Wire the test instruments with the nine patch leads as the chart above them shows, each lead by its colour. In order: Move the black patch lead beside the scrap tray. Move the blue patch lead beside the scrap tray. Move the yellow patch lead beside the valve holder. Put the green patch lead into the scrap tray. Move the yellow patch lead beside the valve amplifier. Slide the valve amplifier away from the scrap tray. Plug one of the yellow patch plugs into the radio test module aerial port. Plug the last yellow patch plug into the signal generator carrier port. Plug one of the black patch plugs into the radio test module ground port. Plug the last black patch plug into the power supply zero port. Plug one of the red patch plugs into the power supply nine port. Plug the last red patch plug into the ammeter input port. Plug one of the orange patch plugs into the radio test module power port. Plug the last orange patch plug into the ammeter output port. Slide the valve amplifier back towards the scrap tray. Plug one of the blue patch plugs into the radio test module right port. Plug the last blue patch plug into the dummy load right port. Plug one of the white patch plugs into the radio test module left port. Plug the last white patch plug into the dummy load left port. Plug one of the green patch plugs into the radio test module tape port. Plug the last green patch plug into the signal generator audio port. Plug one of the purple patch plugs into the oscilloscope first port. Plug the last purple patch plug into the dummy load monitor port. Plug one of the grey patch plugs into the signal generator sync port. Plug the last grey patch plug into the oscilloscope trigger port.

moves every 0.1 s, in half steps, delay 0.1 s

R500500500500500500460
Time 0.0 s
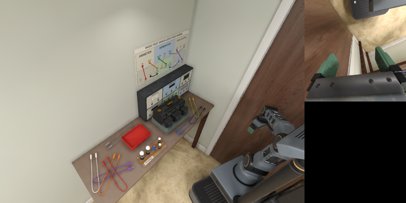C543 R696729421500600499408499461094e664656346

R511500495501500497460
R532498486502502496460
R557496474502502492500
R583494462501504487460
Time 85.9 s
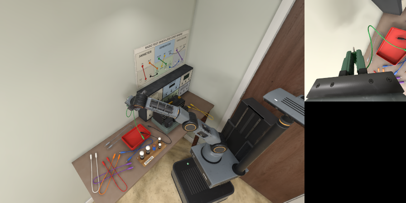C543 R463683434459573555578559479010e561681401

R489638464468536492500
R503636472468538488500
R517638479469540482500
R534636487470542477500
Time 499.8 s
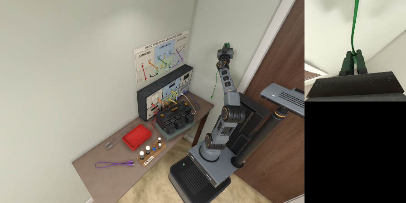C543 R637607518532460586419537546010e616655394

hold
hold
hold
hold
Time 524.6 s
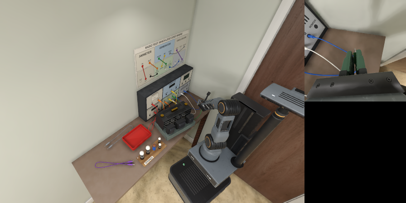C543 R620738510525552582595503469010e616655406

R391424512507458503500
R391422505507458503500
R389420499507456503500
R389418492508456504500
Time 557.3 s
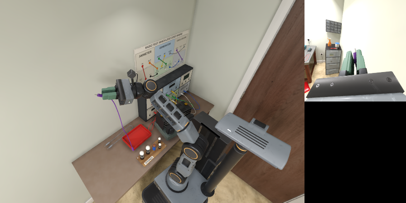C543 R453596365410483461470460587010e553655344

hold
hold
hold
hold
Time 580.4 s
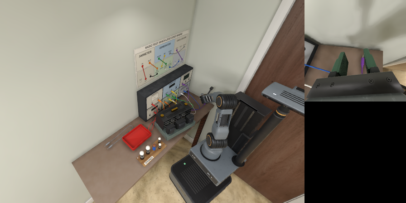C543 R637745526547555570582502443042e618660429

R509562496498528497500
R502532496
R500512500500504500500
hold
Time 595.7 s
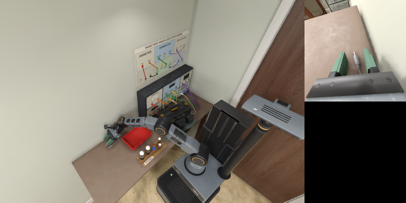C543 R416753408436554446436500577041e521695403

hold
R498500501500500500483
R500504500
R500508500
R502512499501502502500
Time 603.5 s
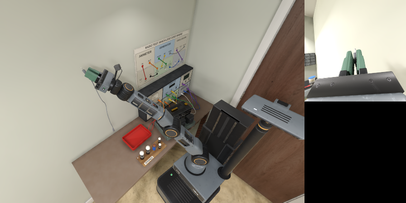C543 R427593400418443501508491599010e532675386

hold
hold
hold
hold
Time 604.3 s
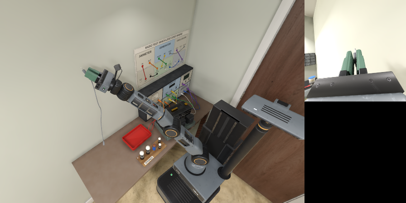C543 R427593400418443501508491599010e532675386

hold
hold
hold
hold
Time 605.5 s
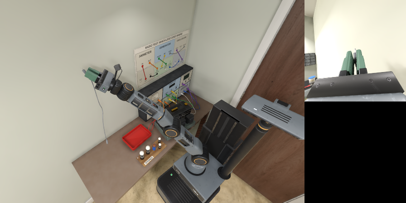C543 R427593400418443501508491599010e532675386

hold
hold
hold
hold
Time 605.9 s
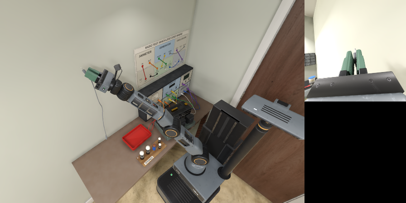C543 R427593400418443501508491599010e532675386

hold
hold
hold
hold
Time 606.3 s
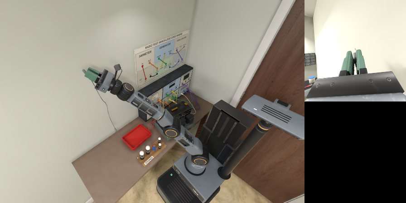C543 R427593400418443501508491599010e532675386

hold
hold
hold
hold
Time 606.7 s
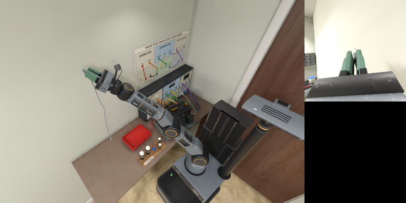C543 R427593400418443501508491599010e532675386

hold
hold
hold
hold
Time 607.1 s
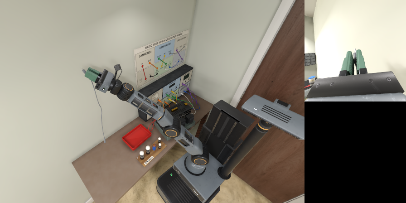C543 R427593400418443501508491599010e532675386

hold
hold
hold
hold
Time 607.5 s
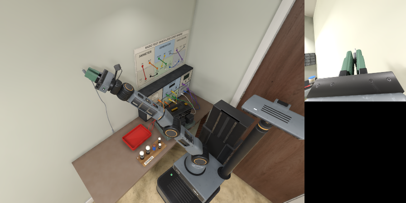C543 R427593400418443501508491599010e532675386

hold
hold
hold
hold
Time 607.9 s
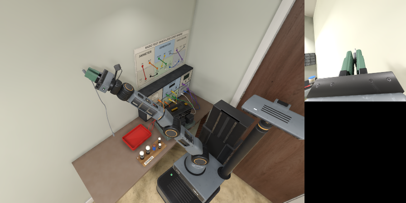C543 R427593400418443501508491599010e532675386

hold
hold
hold
hold
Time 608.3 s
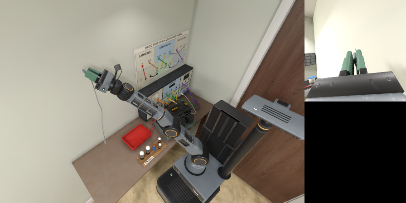C543 R427593400418443501508491599010e532675386

hold
hold
hold
hold
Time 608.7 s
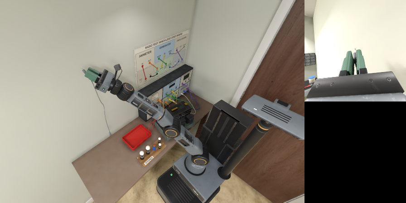C543 R427593400418443501508491599010e532675386

hold
hold
hold
hold
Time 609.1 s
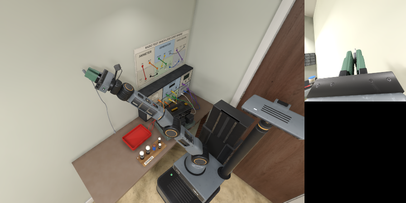C543 R427593400418443501508491599010e532675386

hold
hold
hold
hold
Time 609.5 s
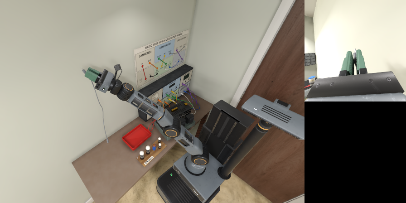C543 R427593400418443501508491599010e532675386

hold
hold
hold
hold
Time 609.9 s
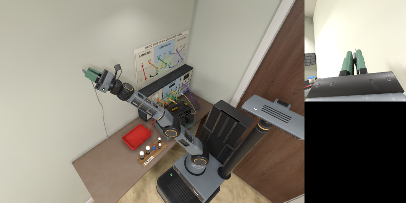C543 R427593400418443501508491599010e532675386

hold
hold
hold
hold
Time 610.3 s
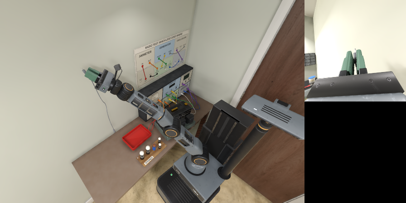C543 R427593400418443501508491599010e532675386

hold
hold
hold
hold
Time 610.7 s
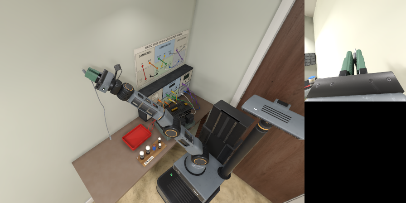C543 R427593400418443501508491599010e532675386

hold
hold
hold
hold
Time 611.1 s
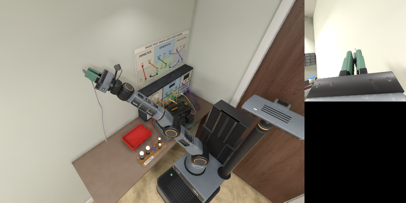C543 R427593400418443501508491599010e532675386

hold
hold
hold
hold
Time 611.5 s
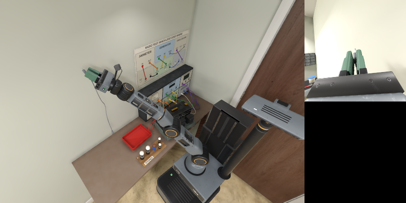C543 R427593400418443501508491599010e532675386

hold
hold
hold
hold
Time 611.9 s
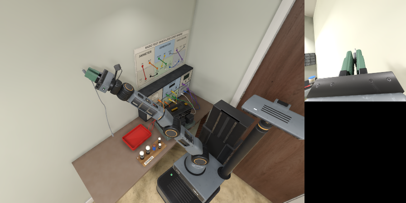C543 R427593400418443501508491599010e532675386

hold
hold
hold
hold
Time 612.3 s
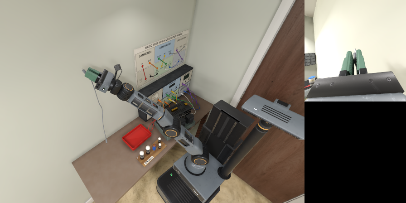C543 R427593400418443501508491599010e532675386

hold
hold
hold
hold
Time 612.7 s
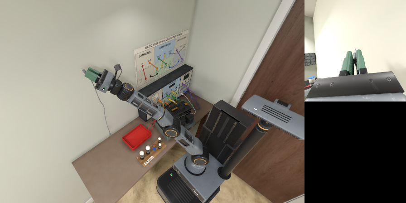C543 R427593400418443501508491599010e532675386

R510494501501498497500
R523486502502496496500
R537474502505494497500
R544468502507494496500
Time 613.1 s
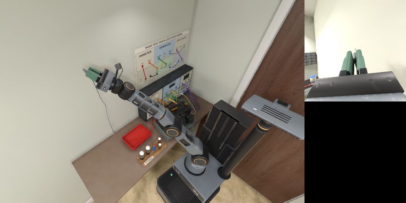C543 R430591400417444499506490599010e536672386

R550464500507494496500
R561458498507492496500
R571454499509494492500
R580454505508498487500
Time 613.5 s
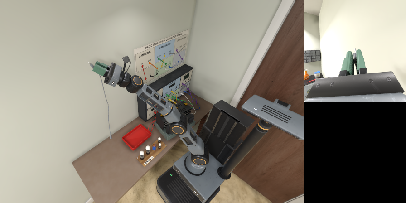C543 R439584400416447493501485599010e542668387

R586462518507506481500
R590470534503514476500
R598474558498524475500
R606474577493530478500
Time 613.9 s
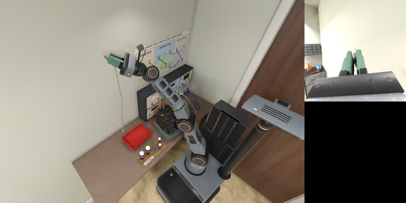C543 R457576404409458494502480598010e552663387

R623476599491540482500
R634480616490546485500
R649482620491552487500
R648488616492554488500
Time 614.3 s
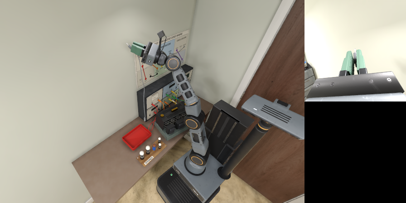C543 R482571423406471520526484595010e563659389

R648490604494556494500
R644492592496556498500
R633494582500554500500
R627496587504556499500
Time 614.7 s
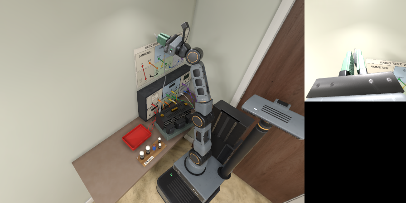C543 R517568447423478559563486577010e576656387

R623496592507556500500
R617496590508554502500
R608498584508548502500
R594500570508538502500
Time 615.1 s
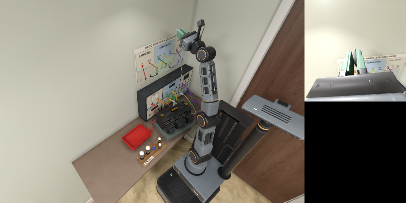C543 R543568465450474583587483547010e580656387

R585502556507532500500
R580504553506528498500
R575502549506526498500
R570502548509526499500
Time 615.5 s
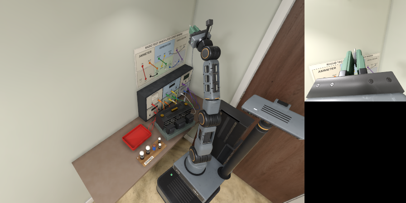C543 R559568475468471590594482528010e582656388

R554500539510520501500
R539500527507514500500
R520500516504508499500
R506500506
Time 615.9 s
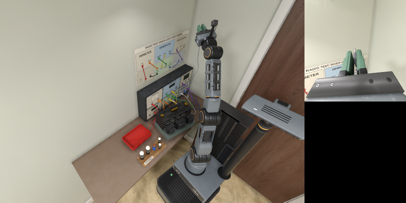C543 R572568483481465592597480512010e583657391

hold
hold
hold
hold
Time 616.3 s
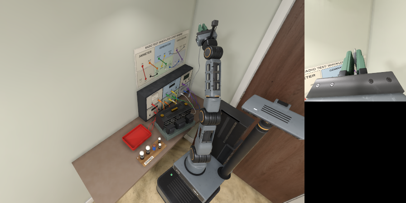C543 R572568483482465592597480511010e583657391

hold
hold
hold
hold
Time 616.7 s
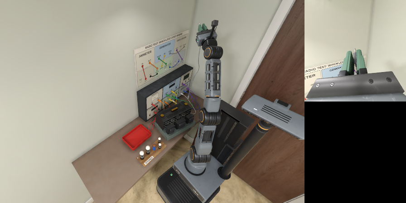C543 R572568483482465592597480511010e583657391

hold
hold
hold
hold
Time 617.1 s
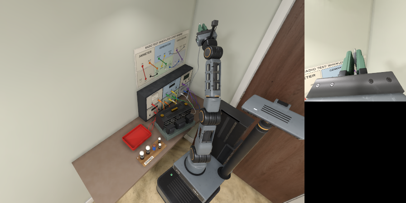C543 R572568483482465592597480511010e583657391

hold
hold
hold
hold
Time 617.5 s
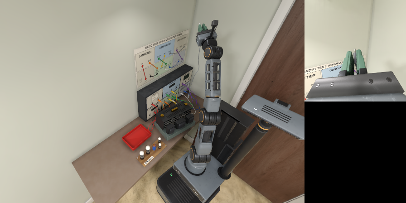C543 R572568483482465592597480511010e583657391

hold
hold
hold
hold
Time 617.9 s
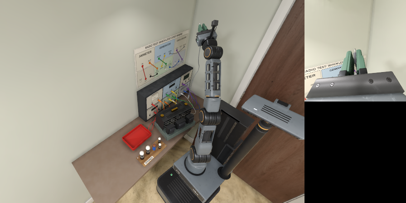C543 R572568483482465592597480511010e583657391

hold
hold
hold
B493500498
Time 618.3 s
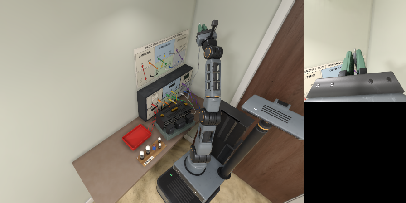C543 R572568483482465592597480511010e583657391

B480500495
B464500491
B452501487
B444501484
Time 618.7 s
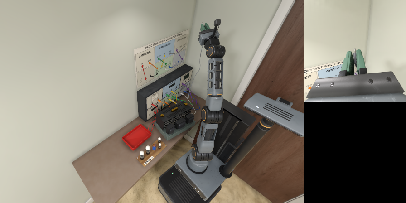C543 R581568489483465592597480510010e593657399

B441501485
B443501487
B449501488
B460501491
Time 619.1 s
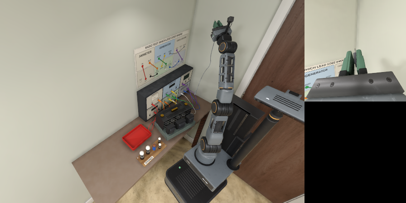C543 R606568505487465593598480506010e613657413

B474500495
B490500499
hold
hold
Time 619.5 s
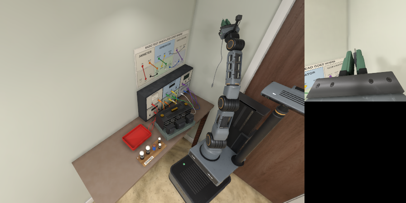C543 R615568510488465593598480505010e619657417

hold
hold
hold
hold
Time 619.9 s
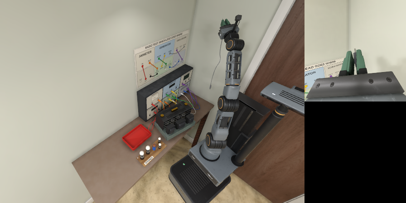C543 R614568510488465593598480505010e618657417

hold
hold
hold
hold
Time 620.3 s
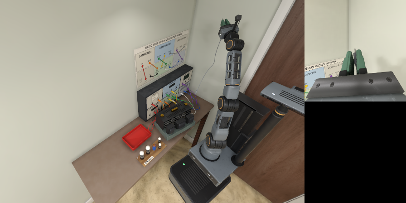C543 R614568510488465593598480505010e618657417

hold
hold
hold
hold
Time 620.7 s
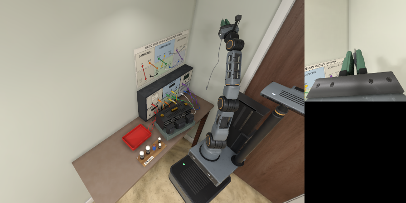C543 R614568510488465593598480505010e618657417

hold
hold
hold
hold
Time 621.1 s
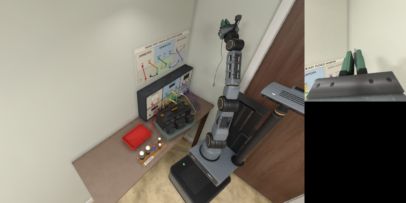C543 R614568510488465593598480505010e618657417

hold
hold
hold
hold
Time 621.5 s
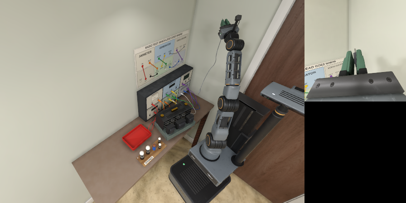C543 R614568510488465593598480505010e618657417

hold
hold
hold
hold
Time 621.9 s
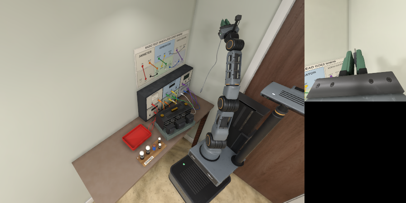C543 R614568510488465593598480505010e618657417

hold
hold
hold
hold
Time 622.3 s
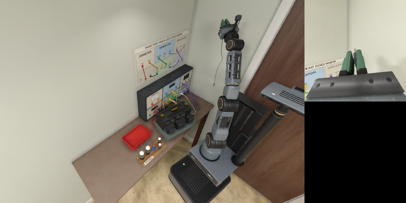C543 R614568510488465593598480505010e618657417

hold
hold
hold
hold
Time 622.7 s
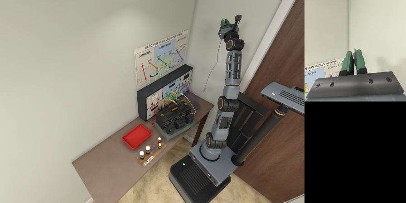C543 R614568510488465593598480505010e618657417

hold
hold
hold
hold
